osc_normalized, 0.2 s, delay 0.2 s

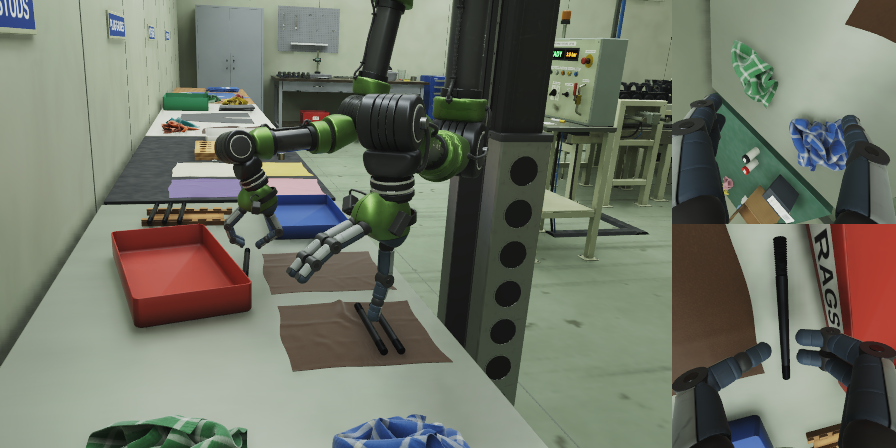R 437 -80 867, 17 0 -98, 98 -4 17, 24, tips 0 -21 130, 12 20 130, -12 20 130. L 355 511 1003, 53 20 -82, -77 -28 -57, 126, tips 0 75 145, 12 -74 147, -12 -74 147. Base. Camera 523 1224 1316, -21 -94 -29, -98 21 4

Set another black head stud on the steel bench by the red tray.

[0.013, 0.003, -0.038, -0.011, 0.044, -0.037, 0.62, 0.000, 0.000, 0.000, 0.000, 0.000, 0.000, 0.000, 0.000, 0.000, 0.000, 0.000, 0.000, 0.000, 0.000, 0.000, -1.00, 0.000, 0.000, 0.000, 0.000, 0.000, 0.000, 0.000, 0.000, 0.000, 0.000, 0.000, 0.000]
